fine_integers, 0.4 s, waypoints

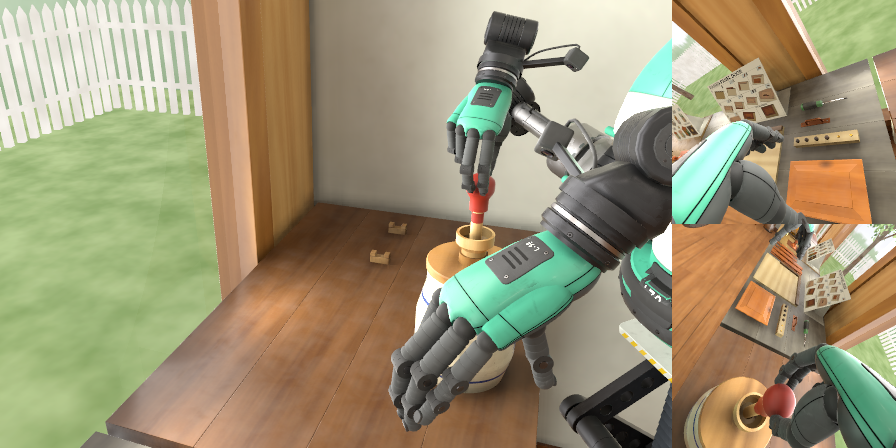R 354 -140 339, 0 -1 -100, 67 74 0, 33, tips 11 23 123, 24 70 125, 6 71 125, -10 40 59, -21 40 54. L 538 281 338, 0 0 -100, -100 0 0, 96, tips 15 12 123, 21 -106 124, 4 -106 125, -13 -107 122, -28 -104 102. Base. Camera 710 626 652, -16 -89 -42, -98 18 -1
35375,-14024,33875,11284,29272,-86,3261,1108,2309,12349,2430,6992,12480,583,7148,12465,-978,3999,5881,-2135,3998,5354,53753,28089,33781,22218,-22204,19,9600,1514,1202,12308,2108,-10567,12423,401,-10620,12530,-1250,-10690,12154,-2809,-10441,10219,0,0,0

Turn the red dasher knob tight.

35907,-13990,32654,22573,21828,-178,1699,1922,6411,10602,2067,4862,11796,526,4942,11576,-980,4136,5646,-2129,4092,5215,53933,28044,33723,22217,-22198,-2,9600,1514,1202,12308,2108,-10567,12423,401,-10619,12530,-1250,-10691,12154,-2809,-10441,10220,16,15,3
